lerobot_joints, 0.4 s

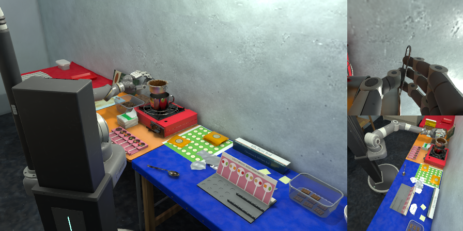R joints -50 94 -76 65 -48 44 108, 904 12 275, 69 -71 14, -2 18 98, 0, tips 0 -9 175, 30 3 177, 0 9 179, -30 -4 174. Torso joints 632. Base. Camera -798 -481 917, 87 17 -46, 18 -98 -1
{"j1.pos": -50.4, "j2.pos": 94.2, "j3.pos": -76.2, "j4.pos": 65.5, "j5.pos": -48.1, "j6.pos": 44.2, "j7.pos": 108.5, "grip.pos": 0, "thumb_x.pos": 0.0, "thumb_y.pos": -8.5, "thumb_z.pos": 174.8, "index_x.pos": 30.3, "index_y.pos": 3.3, "index_z.pos": 177.5, "middle_x.pos": 0.0, "middle_y.pos": 8.9, "middle_z.pos": 179.2, "ring_x.pos": -30.3, "ring_y.pos": -4.2, "ring_z.pos": 173.8, "t1.pos": 632.5, "forward.pos": 0.0, "left.pos": 0.0, "turn_left.pos": 0.0}

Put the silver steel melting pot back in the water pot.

{"j1.pos": -46.9, "j2.pos": 95.5, "j3.pos": -77.2, "j4.pos": 59.9, "j5.pos": -48.6, "j6.pos": 46.1, "j7.pos": 107.5, "grip.pos": 0, "thumb_x.pos": 0.0, "thumb_y.pos": 9.9, "thumb_z.pos": 165.0, "index_x.pos": 30.3, "index_y.pos": -5.3, "index_z.pos": 173.7, "middle_x.pos": 0.0, "middle_y.pos": -5.7, "middle_z.pos": 172.5, "ring_x.pos": -30.3, "ring_y.pos": -6.0, "ring_z.pos": 172.8, "t1.pos": 632.5, "forward.pos": 0.0, "left.pos": -0.1, "turn_left.pos": 0.0}
